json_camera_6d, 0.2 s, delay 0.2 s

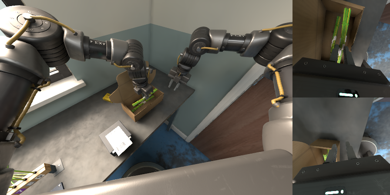R 169 -67 626, -17 58 79, 84 51 -19, 28. L -5 -6 590, 15 53 83, 68 55 -48, 17. Base. Head -9 49. Camera 554, 0 -65 -76
{"right": {"position": [0.169, -0.067, 0.626], "rotation": [0.516, -0.634, 0.576, 0.839, 0.509, -0.192], "gripper": 0.028}, "left": {"position": [-0.005, -0.006, 0.590], "rotation": [0.714, -0.641, 0.282, 0.684, 0.553, -0.475], "gripper": 0.017}, "base": [0.000, 0.000, 0.000], "head": [-0.150, 0.862]}

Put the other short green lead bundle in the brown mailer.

{"right": {"position": [0.169, -0.067, 0.625], "rotation": [0.516, -0.635, 0.576, 0.840, 0.508, -0.192], "gripper": 0.028}, "left": {"position": [-0.003, 0.035, 0.639], "rotation": [0.714, -0.642, 0.280, 0.685, 0.554, -0.474], "gripper": 0.013}, "base": [0.000, 0.000, 0.000], "head": [-0.151, 0.862]}
